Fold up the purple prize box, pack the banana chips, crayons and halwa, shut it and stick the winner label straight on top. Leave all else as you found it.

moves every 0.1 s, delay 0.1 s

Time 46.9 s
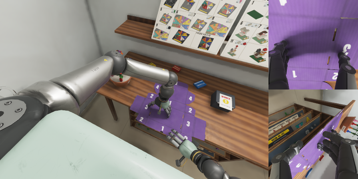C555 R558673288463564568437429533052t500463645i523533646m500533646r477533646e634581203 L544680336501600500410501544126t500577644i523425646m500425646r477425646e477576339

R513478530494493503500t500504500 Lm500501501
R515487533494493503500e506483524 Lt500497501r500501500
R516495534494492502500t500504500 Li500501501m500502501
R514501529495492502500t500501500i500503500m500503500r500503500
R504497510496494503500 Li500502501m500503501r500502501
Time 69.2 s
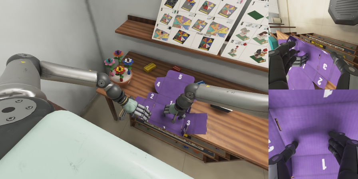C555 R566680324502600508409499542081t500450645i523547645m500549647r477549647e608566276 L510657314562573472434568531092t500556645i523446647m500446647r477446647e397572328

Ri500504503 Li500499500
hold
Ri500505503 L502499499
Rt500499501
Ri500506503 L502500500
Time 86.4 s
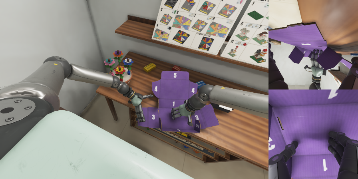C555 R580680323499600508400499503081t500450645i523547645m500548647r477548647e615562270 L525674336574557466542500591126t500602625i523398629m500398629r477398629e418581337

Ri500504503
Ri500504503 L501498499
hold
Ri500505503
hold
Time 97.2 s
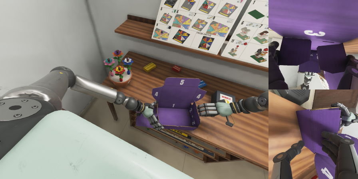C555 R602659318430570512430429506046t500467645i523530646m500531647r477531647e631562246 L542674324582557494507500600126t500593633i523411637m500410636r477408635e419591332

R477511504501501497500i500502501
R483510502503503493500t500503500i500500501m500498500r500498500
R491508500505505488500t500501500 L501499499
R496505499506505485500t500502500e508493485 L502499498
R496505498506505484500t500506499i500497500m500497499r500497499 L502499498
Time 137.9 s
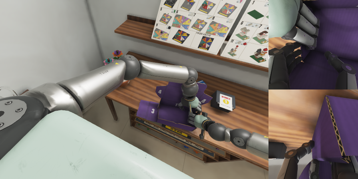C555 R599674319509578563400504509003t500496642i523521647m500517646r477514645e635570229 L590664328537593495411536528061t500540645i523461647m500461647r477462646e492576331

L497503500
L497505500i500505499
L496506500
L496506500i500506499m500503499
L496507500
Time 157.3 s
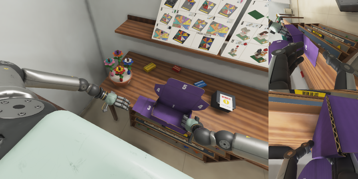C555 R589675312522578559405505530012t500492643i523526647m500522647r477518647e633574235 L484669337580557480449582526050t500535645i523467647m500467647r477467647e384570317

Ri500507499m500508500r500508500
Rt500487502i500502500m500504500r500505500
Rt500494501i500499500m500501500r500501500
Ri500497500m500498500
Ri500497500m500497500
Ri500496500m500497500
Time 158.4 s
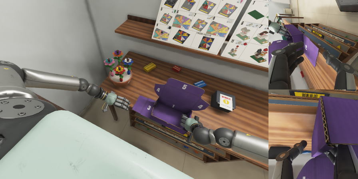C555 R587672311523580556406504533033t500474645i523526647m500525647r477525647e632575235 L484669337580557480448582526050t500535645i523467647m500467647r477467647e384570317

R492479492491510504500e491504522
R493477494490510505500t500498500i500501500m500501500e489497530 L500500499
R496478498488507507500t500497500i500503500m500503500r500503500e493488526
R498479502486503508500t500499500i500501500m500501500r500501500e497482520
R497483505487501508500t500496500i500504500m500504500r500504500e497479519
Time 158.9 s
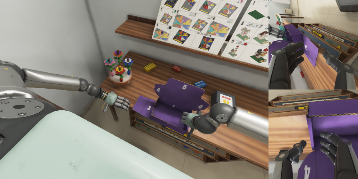C555 R584662308520591537411502546037t500472645i523527647m500527647r477526647e630574244 L484669337580556480449582526050t500535645i523467647m500467647r477467647e385570316

R495487507489500507500t500499500i500501500m500501500r500501500e495478520
R494492507492500505500t500495500i500504500m500504500r500504500e494483518
R493495506495500503500t500499500i500501500m500501500r500501500e494488515
R493499505496500502500t500496500i500504500m500504500r500504500e493492514
R493500506497500502500t500499500i500501500m500501500r500501500e492493514
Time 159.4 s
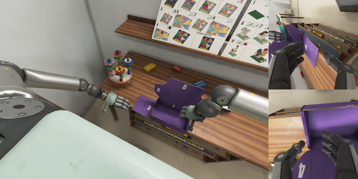C555 R580657312511597521411500546043t500469645i523530647m500530647r477530647e626564254 L484669337580557480449582526050t500535645i523467647m500467647r477467647e384570316

R493502507497500502500t500495500i500504500m500504500r500504500e492493514
R493501507497500502500t500499500i500501500m500501500r500501500e491494514
R492501507497500502500t500496500i500504500m500504500r500504500
R492502507497500502500t500499500i500501500m500501500r500501500
R492502507497500502500t500495500i500504500m500504500r500504500
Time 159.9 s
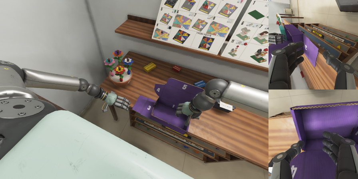C555 R576658316508598516411500546050t500466645i523533647m500533647r477533647e623562260 L484669337580557480449582526050t500535645i523467647m500467647r477467647e384570316

R493502507497500501500t500499500i500501500m500501500r500501500
R492502507497500501500t500496500i500504500m500504500r500504500
R493503506497500502500t500499500i500501500m500501500r500501500e490497512
R494505505497500502500t500495500i500504500m500504500r500504500e490498511
R494508505498500501500t500493500i500507500m500507500r500507500e491503509
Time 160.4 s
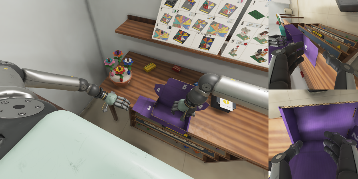C555 R572660320505599509411500546056t500462645i523536647m500536647r477536647e617562267 L484669337580557480449582526050t500535645i523467647m500467647r477467647e384570316

R496521503499500501500t500490500i500510500m500510500r500510500e491511507
R498532501t500489500i500511500m500511500r500511500
R500533500
R500531499
R500526499
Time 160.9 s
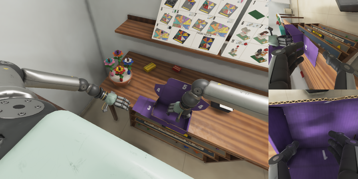C555 R571674322504600507411500546079t500451645i523548647m500548647r477548647e613568269 L484669336580557480448582526050t500535645i523467647m500467647r477467647e384570316

R500520498
R501510499
R502508498
hold
hold
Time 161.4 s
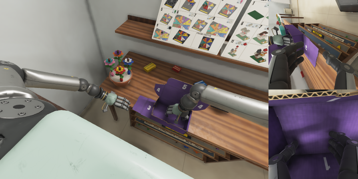C555 R570679323502600508411498546081t500450645i523548646m500549647r477549647e613573269 L484669337580557480449582526050t500535645i523467647m500467647r477467647e385570317

L498509499499498496500t500499500i500502500m500502500r500501500
Ri500502502 L496521498498497492500t500498500
L497535498497498491500t500494499i500503499m500504499r500503499
L500542500496499490500t500499500i500501500m500501500r500501500e524538505
L504546498495499490500r500501500
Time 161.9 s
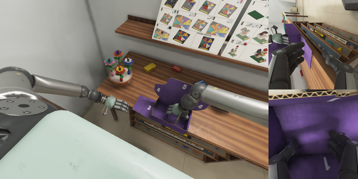C555 R571679323502600508411498546082t500449645i523548646m500549647r477549647e613573269 L483680337586546481457588521045t500532645i523469646m500470647r477469646e388578318

L510542497496500492500m500499500
Ri500503502 L520528493498500496500t500501500
L527512492
L524492494500501501500
L518475498500503502500
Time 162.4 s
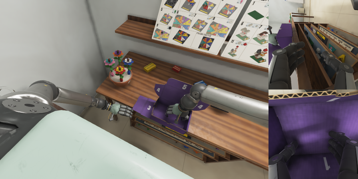C555 R571680323502600508411498546082t500449645i523548646m500549647r477549647e613573269 L493694333590536477467593516046t500533645i523469647m500469647r477470646e402596318

Ri500504502 L513465504500504505500
L512461507501506508500
Rt500500501 L515461509501507511500
L518463509501507512500r500498500e504469520
L522465510501508512500
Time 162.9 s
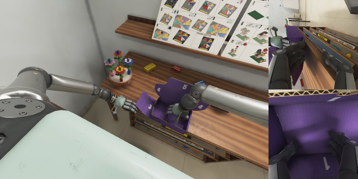C555 R571679323501600508411498546082t500449645i523548647m500549647r477549647e613573269 L499677336583548470457588521046t500533645i523469647m500469647r477470646e398584324

Ri500505501 L525467511501508513500
L529470509502506511500r500500501
L532474507503504509500
L534480504504502507500r500501500
Rt500499500i500505501 L535483502503501506500i500499500
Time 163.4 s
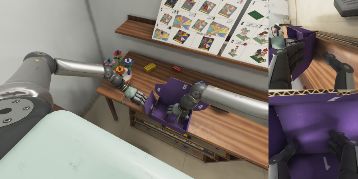C555 R571679323502600508411498546081t500450645i523548647m500549647r477549647e612573269 L514662341569564465444577529046t500533645i523470647m500469647r477469647e406574334

L535487499502501505500
Ri500506501 L533490498502500504500i500498500
L521494498
L508497499501500501500
Li500498500
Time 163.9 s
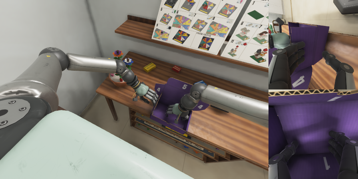C555 R570679323502600508411498546081t500450645i523549647m500549647r477549647e612573269 L528657340564570467438572532046t500533645i523470647m500469647r477469647e418573340

Rt500499499i500506500
Li500498500
Rt500498499
L500500500i500498500
R500507497 L500501500
hold
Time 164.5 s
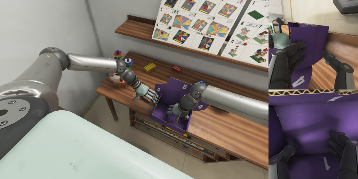C555 R570680323502600508411498546081t500450644i523549646m500549647r477549647e612573269 L528657340564570467438572532046t500533645i523469646m500469647r477469647e418573340

hold
hold
Rt500498501 L511504496502498500500
L521510493503497501500
L524513492504497501500i500500501e519508504
Ri500507502 L523513493505496501500t500499500i500500501m500501500
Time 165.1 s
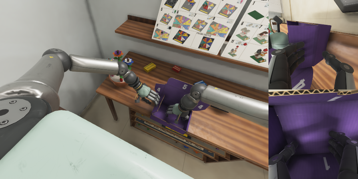C555 R571680323502600508411498546082t500449645i523549646m500549647r477549647e613573269 L532660339564570469438571532046t500533645i523469646m500469647r477469647e421575340

L517510495509495505500t500498500r500501500
L509507495512494509500t500494499i500502500m500503500r500503500
Ri500507501 L505505496513494510500
Rt500499500 L504505497514495510500
L504505497514496509500
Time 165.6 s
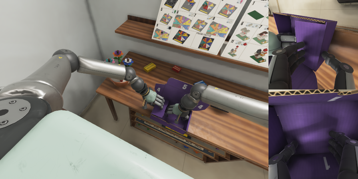C555 R571679323502600508411498546082t500449645i523549647m500549647r477549647e613573269 L539665337558580488428558537042t500531644i523469646m500471647r477471647e428576342

L504506497514496509500
L503506497515496509500
L503506497515496508500
Rt500500499i500507500 L502506497515496508500e529502503
L502507497515497508500t500496500i500503500m500502500r500502500
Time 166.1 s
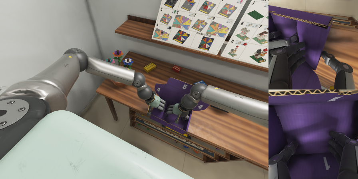C555 R571679323502600508411498546082t500449645i523549647m500549647r477549647e612573269 L540668337543589517416532544040t500530644i523470646m500472647r477472647e442577344

L502508498516498508500
L501508498516498507500
L501509499517499507500t500495500i500503500m500502500r500502500
L501509499516499507500t500494499i500504499m500502499r500503499
Rt500501500 L500507500514499505500t500493498i500505499m500503499
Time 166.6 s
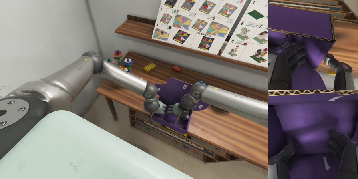C555 R570679323502600508411498546082t500449645i523549646m500549647r477549647e612573269 L540671337531584544412508547037t500529644i523471646m500474646r477475646e458582342

L499506500512499504500t500492498m500503499r500503499
L499504500507500502500t500492498i500504500m500503500r500503500
L498503500t500492499i500504500
Rt500501501i500507501 L497502501500500499500t500491498i500504500m500503500r500503500
L497501502t500490498i500506500m500503500r500503500
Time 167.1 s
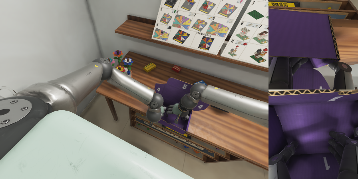C555 R570679323502600508411498546082t500449645i523549646m500549647r477549647e612573269 L539673337527578556411498546030t500526644i523474646m500478646r477478646e463586339

L497501501500500499500t500490497i500507499m500504499r500504499
Ri500507501 L497501501500500498500t500490498i500509499m500504499r500504499
Lt500490497i500509498m500504499r500504499
L499500500500500500500t500490497i500509498m500504499r500504499
Lt500489497i500509498m500505499r500504499
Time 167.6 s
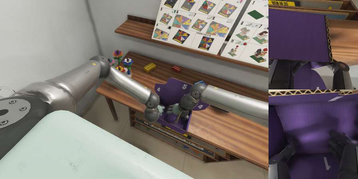C555 R570679323502600508411498546081t500450645i523550646m500549647r477549647e612573269 L538673338529578556411500546020t500519643i523478646m500482645r477483645e460583341

Ri500506501 Lt500489496i500510497m500505499r500504499
Lt500488496i500510497m500506499
L500500500t500486495i500511497m500506498r500503499
L499500500i500512497m500507498r500503499
Rt500500499 Lt500485495m500508498
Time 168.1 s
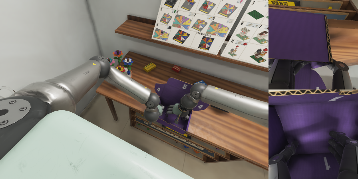C555 R570679323502600508411498546081t500450645i523550646m500549647r477549647e612573269 L538673338529578556411500546017t500518643i523479646m500483645r477487644e460584341

Ri500505501 L499500500t500484494i500513496r500504499
Rt500499499 L499500500500500499500t500483494i500514496m500509497r500505499
L499500500499500498500t500482493i500515496m500510497
L499499500498500496500t500482492i500515495m500511496r500506498
L499499500497500495500t500481492i500516495m500512496r500507498
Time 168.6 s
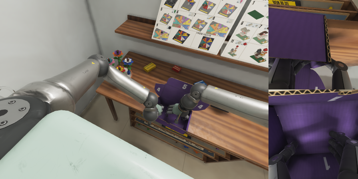C555 R570679323502600508411498546082t500449645i523549646m500549647r477549647e612573269 L537673338532577555411504546015t500517643i523480646m500484645r477488644e458581342

L499498500497500495500t500480491r500508497
L499498500498500496500e497487505
L500498500498500497500t500479490i500515495m500513495r500511496
L500498500499500498500
Rt500500501 Lt500477490m500514495r500512496
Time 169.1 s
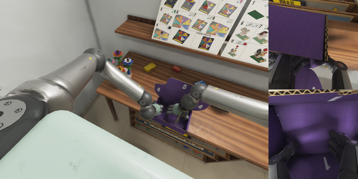C555 R570679323502600508411498546082t500449645i523549646m500549647r477549647e612573269 L537673338537577552412512545014t500516643i523483646m500485645r477487645e456576344

hold
Ri500507501
hold
hold
Ri500506501 L501498499499500498500t500478489i500510496r500512495
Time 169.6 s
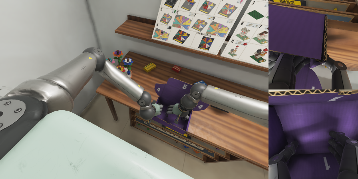C555 R570679323502600508411498546081t500450645i523549647m500549647r477549647e612573269 L537673338537577552412512545011t500515644i523486646m500487645r477488645e456576344

L500497499498500497500
L500497499498500497500
L500497499498500496500t500476488i500509497m500512495r500514494
L500496499498500496500
L500496499498500496500
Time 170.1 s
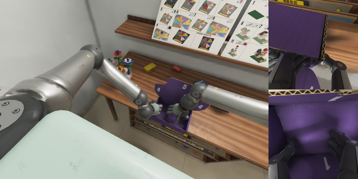C555 R570679322502600508411498546081t500450645i523549647m500549647r477549647e612573269 L537673338542577549413518545008t500515644i523490645m500489645r477488645e454573345

L501496499i500505498r500515493
Rt500500499
hold
Li500502500r500516493
hold
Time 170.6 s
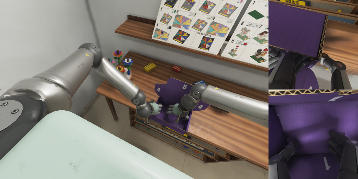C555 R570679322502600508411498546082t500449645i523549647m500549647r477549647e612573268 L537673338543576548413520545006t500514643i523492644m500490645r477488645e453572345

L502498498502500502500t500477488m500510496r500517492
L502498498504500506500
L503499498504499507500
L503500498504499507500
Rt500500501 L503501498504499508500e515517494
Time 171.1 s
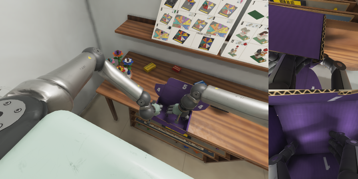C555 R570679323501600508411498546082t500449644i523549647m500549647r477549647e612573269 L537673338536577553412509546005t500514643i523492645m500491644r477490644e456578343

L502502498504500508500
L503502498504500508500
L503503498503499507500
Rt500499500 L502503498502499504500i500504498r500513494
L502502498501500502500
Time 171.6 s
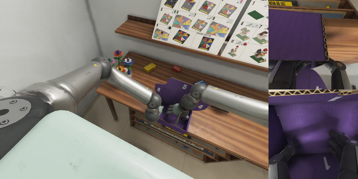C555 R571679323502600508411498546081t500450645i523549647m500549647r477549647e612573269 L537673338526577558411495546004t500514643i523491645m500492644r477493643e463585340

hold
hold
R500492498t500497500i500509500m500502500r500502500
R500478498500500498500t500496500
R499470502502500501500t500497500i500502500m500503500r500503500 L499502499
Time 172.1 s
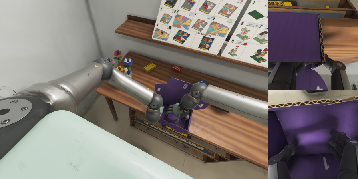C555 R570677322502600508411499546083t500449645i523555647m500549647r477549647e612572268 L538673338526577558411495546004t500513643i523490645m500491644r477493643e463586339

R497473503504500504500t500501500i500500499m500499500r500499500
R495476504505500507500i500496500
R495479505504500508500t500504500i500495500m500496500r500496500
R494481507505500508500t500504500i500495500m500496500r500496500e510491491
R491485508505500508500i500494500m500496500r500495500e508495492
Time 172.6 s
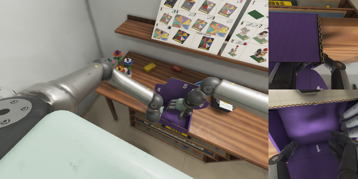C555 R568664325492599515412486545081t500449645i523553647m500548647r477548647e618566264 L538673338526577558411495546004t500513643i523490645m500491644r477492643e463586339

R485490511503499507500m500496500r500496500
R481494516502499507500t500503500i500494500m500495500r500495500
R476498519502499507500t500502500r500496500
R473503520502498508500t500504500i500496500m500495500r500495500
R472505521502498507500t500507500i500495500m500495500r500495500
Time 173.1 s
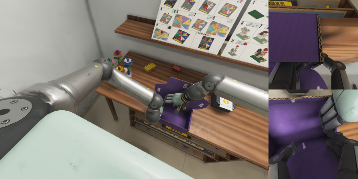C555 R558660333478596520414471543072t500452645i523544647m500543647r477542647e618566264 L538673338526577558411495546004t500512643i523489645m500491644r477492643e463586339

R475504519501499506500t500503500
R484502511501499504500t500503500i500496500r500498500
R495500504501500502500t500501500i500499500m500499500
Rt500505500i500498500m500497500r500497500 Lt500479489m500511495
Rt500501500i500499500m500499500r500499500
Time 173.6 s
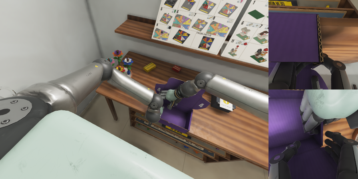C555 R550662340470593521416464541064t500457645i523539647m500538647r477538647e613570268 L538673338526577558411495546004t500512643i523489645m500491644r477492643e463586339

hold
R501502500500499500500t500502500m500501500r500501500
R503505500500498500500
R503506500
R503506500500499500500
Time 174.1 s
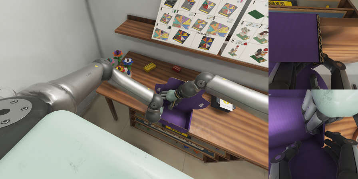C555 R551663340470593520415464539060t500460645i523538647m500538647r477538647e613571268 L538673338526577558411495546004t500512643i523489645m500491644r477492643e463586339

R502506500
R501505500
R501504499
R502504498
R503506498500500499500
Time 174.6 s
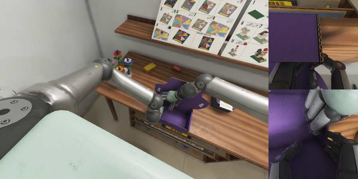C555 R552666341469593520415463539060t500460645i523540646m500538647r477538647e612572268 L538673338526577558411495546004t500512643i523489645m500491644r477492643e463586339

R503508498i500497500e498501501
R503509497m500498500e498501501
R503510497i500494501e497502502
R502510497i500492501m500495500
Ri500491501m500494500
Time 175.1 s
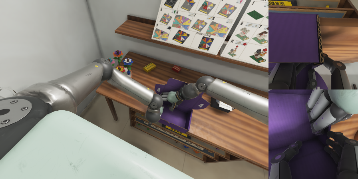C555 R553667341467592521416461538065t500460645i523544646m500543647r477538647e613573268 L538674338526577558411495546004t500512643i523489645m500491644r477492643e463586339

R501509498i500489501m500493500
Ri500488501m500492500
R501507498t500497500i500490501m500495500r500504500
R501499498t500495500i500492501m500496500r500505500
R502487496t500497500i500490501m500495500r500503500
R503473488500501495500i500491500m500497500
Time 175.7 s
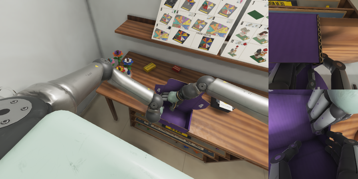C555 R553666340468593520416463539064t500458645i523541647m500540647r477541647e613572267 L538674338526577558411495546004t500512643i523489645m500491644r477492643e463586339

R507464479501502494500t500501500i500498500m500501500r500499500
R516467471502502496500i500504499
R525475468503501500500t500502500m500501500r500498500
R534482467504500504500e532490455 Lt500479490i500506499m500512495r500514493
R538488468504500505500i500501500m500499500e532492446
